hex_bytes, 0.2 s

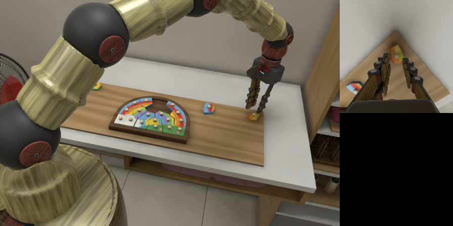R 346 720 866, -1 100 -1, 62 0 -78, 27. Base. Camera 792, 4 67 75, 100 -5 0

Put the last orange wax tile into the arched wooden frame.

83982B8467F47FA7E1CBD800800800
